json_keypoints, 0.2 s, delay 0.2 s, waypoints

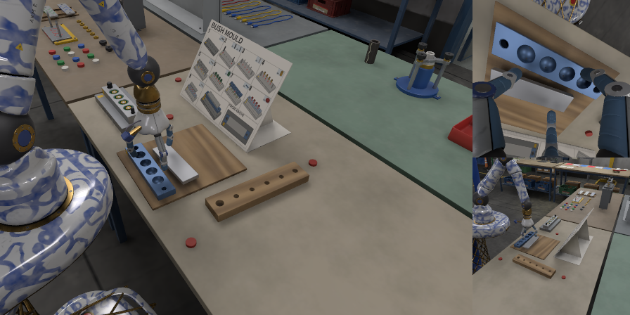R 394 50 68, 0 1 -100, 28 96 1, 104, tips 0 -60 147, 52 30 147, -51 30 147. Base. Camera -30 -622 707, 57 50 -64, 68 -73 3
{"arm": {"points": [393.2, 48.9, 187.5, 376.4, -9.8, 67.1, 411.1, 109.0, 67.9], "thumb": [0.0, -60.1, 146.8], "index": [51.9, 29.7, 146.7], "middle": [-51.4, 30.3, 147.1]}, "base": [0.0, 0.0, 0.000]}

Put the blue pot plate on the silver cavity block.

{"arm": {"points": [392.7, 48.8, 187.7, 426.5, -2.8, 67.5, 360.5, 102.5, 68.0], "thumb": [0.0, -61.1, 146.7], "index": [51.8, 30.5, 146.9], "middle": [-51.7, 29.7, 146.6]}, "base": [-0.9, -0.4, 0.000]}
